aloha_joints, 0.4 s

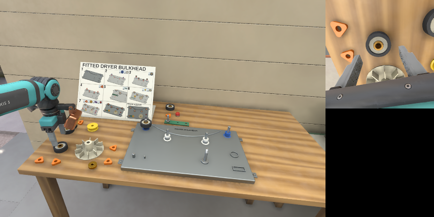R joints -18 -21 124 0 77 80, 421 114 65, 0 -1 -100, 88 47 0, 70. Camera 29 -547 595, 78 36 -50, 44 -90 4
[-0.310, -0.361, 2.159, -0.006, 1.341, 1.394, 0.64]

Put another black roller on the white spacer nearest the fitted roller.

[-0.317, -0.360, 2.182, 0.000, 1.318, 1.399, 0.64]
